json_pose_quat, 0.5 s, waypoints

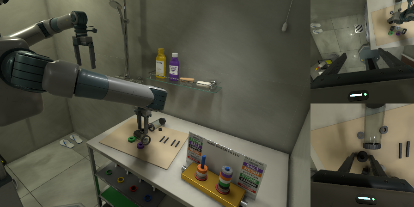R 630 -215 28, 0 0 -100, -26 -97 0, 60. L 490 104 445, 0 0 -100, 0 -100 0, 128. Base. Camera -158 -860 678, 75 52 -41, 57 -82 1
{"right": {"position": [0.630, -0.215, 0.028], "rotation": [0.000, -0.992, 0.129, 0.001], "gripper": 0.060}, "left": {"position": [0.490, 0.104, 0.445], "rotation": [0.001, -1.000, 0.000, 0.001], "gripper": 0.128}, "base": [0.000, 0.000, 0.000]}

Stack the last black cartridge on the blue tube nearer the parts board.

{"right": {"position": [0.630, -0.216, 0.023], "rotation": [0.000, -0.992, 0.129, 0.002], "gripper": 0.038}}
